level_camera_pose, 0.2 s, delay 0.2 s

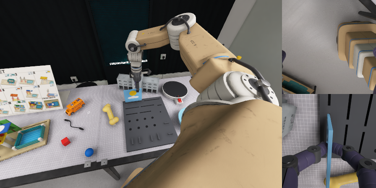R -25 482 523, 0 100 0, 17 0 -99, 0, tips 0 -8 145, 0 8 145. L -522 240 -108, 0 100 0, 64 0 77, 126, tips 0 75 146, 0 -74 147. Base. Head -50 45. Camera 1375, 0 71 71, 100 0 0
R494620381500600500517500401000t500500500i500500500 L369560223500600500564500577126t500500500i500500500 B500500500 E500500

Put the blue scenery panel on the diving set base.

R488599380500600500500500400000t500529480i500457466 E501500
